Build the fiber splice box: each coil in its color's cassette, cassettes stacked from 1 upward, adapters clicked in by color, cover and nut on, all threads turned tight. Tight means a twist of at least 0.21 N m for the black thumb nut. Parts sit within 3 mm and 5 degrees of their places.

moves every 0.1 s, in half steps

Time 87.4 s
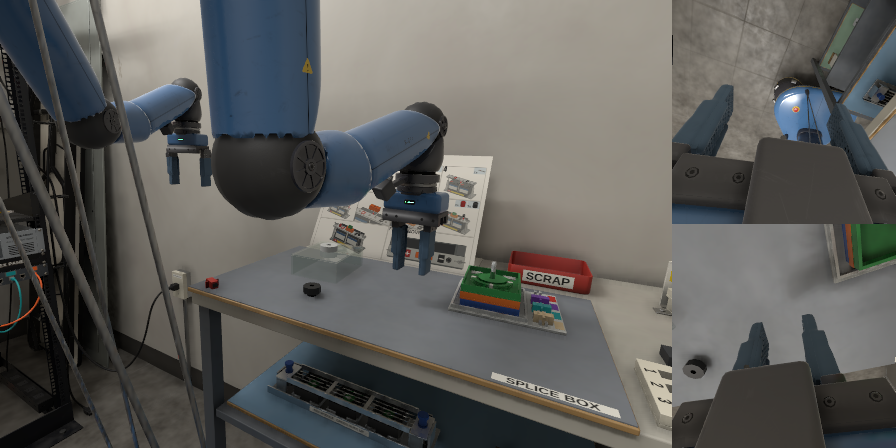C511 R530546392501600500582500442036e484501327 L402523486500600500594500467094e390488411

R396500516500508500500
R396500516502508500500
R396502516502508502500
R396502516500508502500
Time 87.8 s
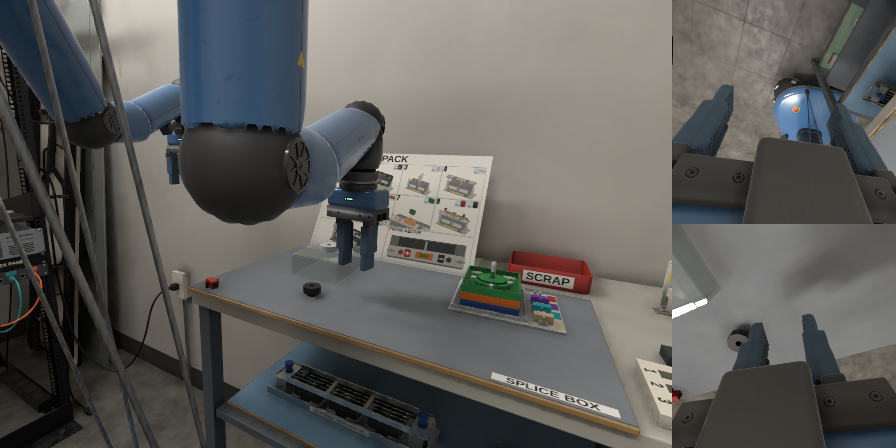C511 R507546395501600500578499437036e482501320 L402523486500600500594500467094e390488411

R395502518500508502500
R395502518502508502500
R395504518502508502500
R393504518500508502500
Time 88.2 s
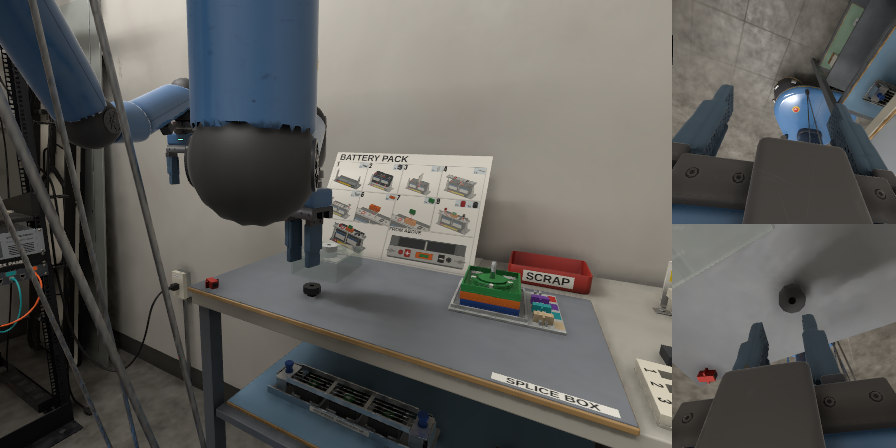C511 R484547398501600500574499432036e484501320 L402523486500600500594500467094e390488411

R393504518500508502500
R395506518500508502500
R395510518500508502500
R397512519502508502500
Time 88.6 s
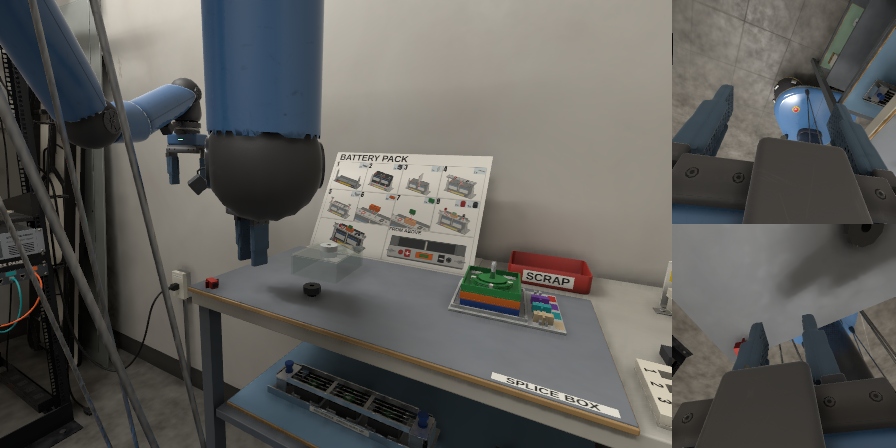C511 R460548402501600500569499428036e484501327 L402523486500600500594500467094e390488411

R410514515502506502500
R427518514500506502500
R452518510
R475516506
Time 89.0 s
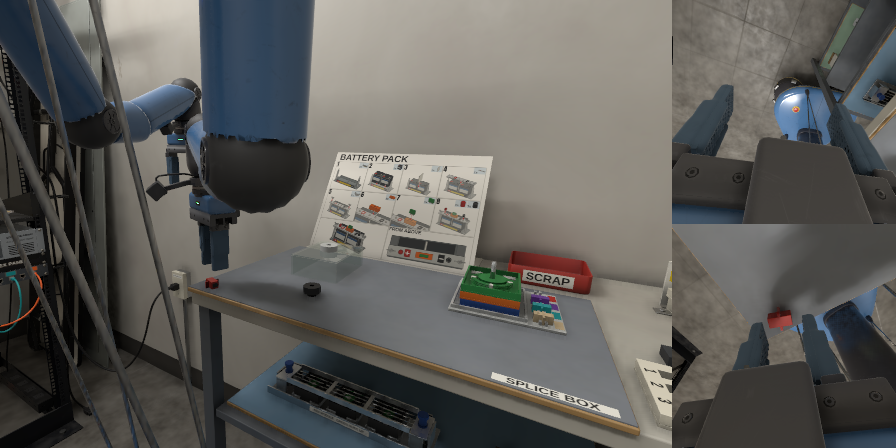C511 R444552404501600500566499425036e481501334 L402523486500600500594500467094e390488411

R489510502
hold
hold
hold
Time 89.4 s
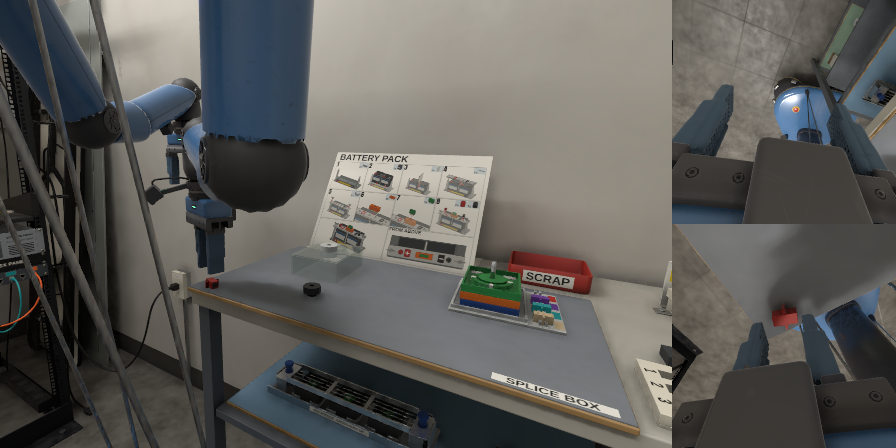C511 R443553405500600500566500425036e480501334 L402523486500600500594500467094e390488411

R502514500
R502528498
R500528498
R500522500
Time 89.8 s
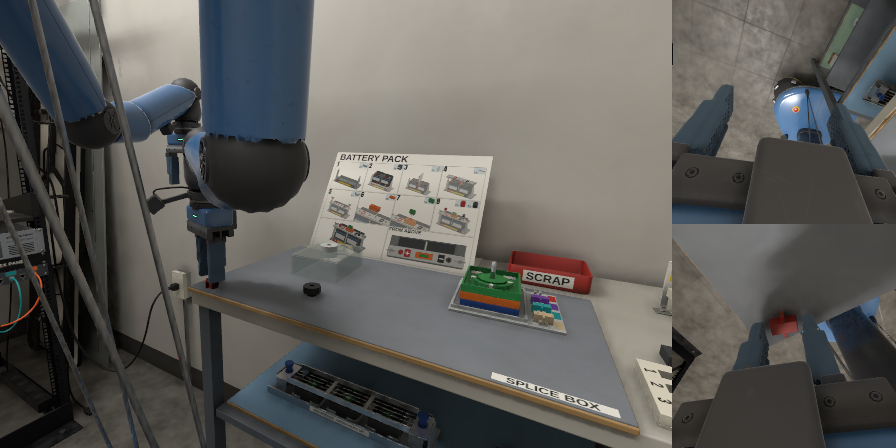C511 R443557405500600500566500425036e481501334 L402523486500600500594500467094e390488411

R500512500
hold
hold
R500500500500500500480
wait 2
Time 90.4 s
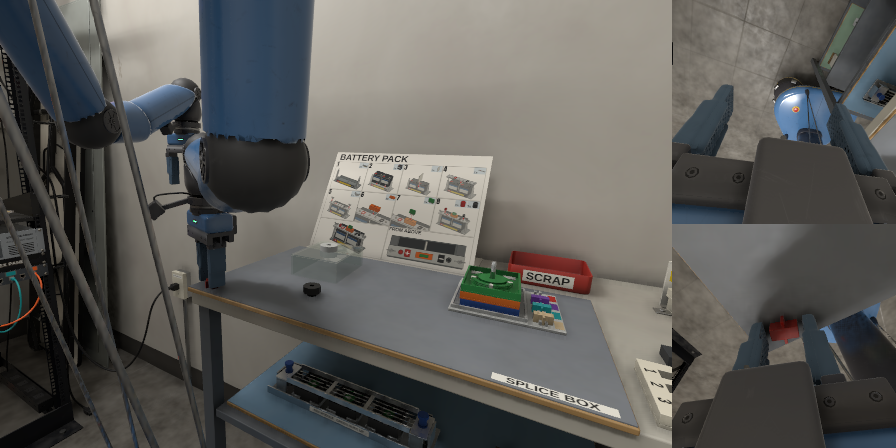C511 R443560405500600500566500425036e481501334 L402523486500600500594500467094e390488411

hold
hold
hold
hold
hold
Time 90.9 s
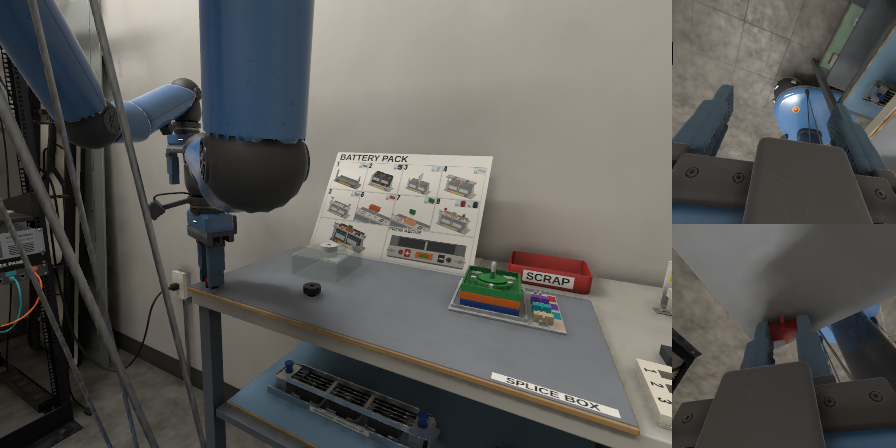C511 R443559405500600500566500425026e481501334 L402523486500600500594500467094e390488411

R502482500
R508462499
R531446497500498500500
R560436496500496500500
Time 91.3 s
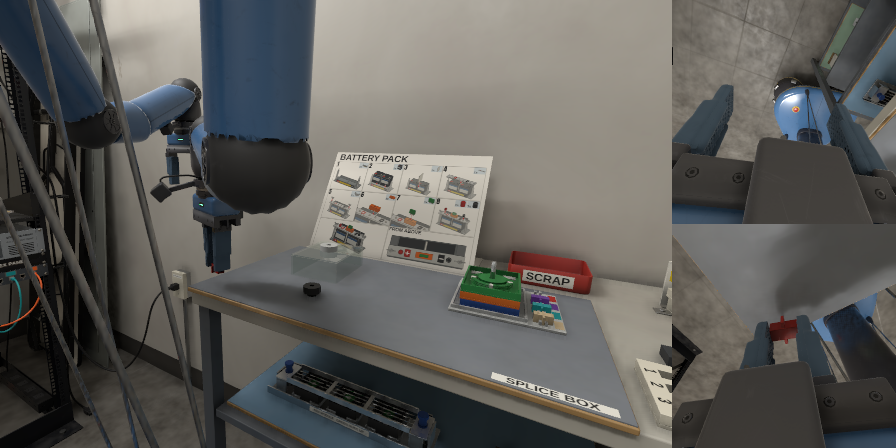C511 R448550405500600500567500426026e481501333 L402523486500600500594500467094e390488411

R584444496500494500500
R598460497500492498500
R604472496500492498500
R606480496498492498500
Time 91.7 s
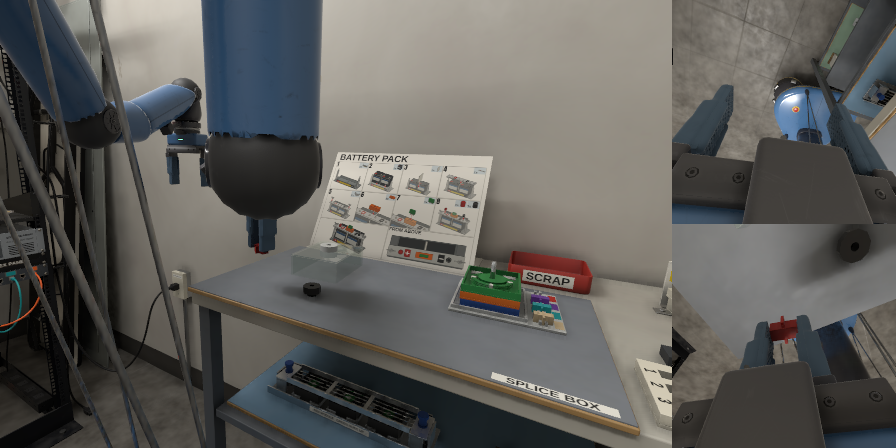C511 R470542404499600500571501430026e484501328 L402523486500600500594500467094e390488411

R606486496498492498500
R606488496500492498500
R608490497500494498500
R610494497500494498500
